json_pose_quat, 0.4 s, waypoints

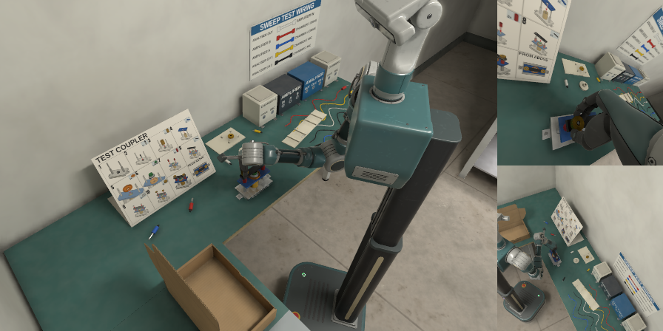R 443 -110 132, 1 1 -100, 39 -92 -1, 22, tips 14 27 124, 24 63 126, 6 64 125, -10 43 56, -22 42 50. Base. Camera 167 746 1113, 20 -66 -72, -96 -29 0
{"arm": {"position": [0.443, -0.110, 0.132], "rotation": [0.004, -0.980, -0.200, -0.005], "gripper": 0.022, "thumb": [0.014, 0.027, 0.124], "index": [0.024, 0.063, 0.126], "middle": [0.006, 0.064, 0.125], "ring": [-0.010, 0.043, 0.056], "little": [-0.022, 0.042, 0.050]}, "base": [0.000, 0.000, 0.000]}

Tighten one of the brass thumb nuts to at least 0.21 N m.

{"arm": {"position": [0.444, -0.109, 0.131], "rotation": [0.001, -0.933, -0.361, -0.004], "gripper": 0.028, "thumb": [0.013, 0.024, 0.124], "index": [0.024, 0.067, 0.126], "middle": [0.006, 0.068, 0.125], "ring": [-0.010, 0.042, 0.056]}}
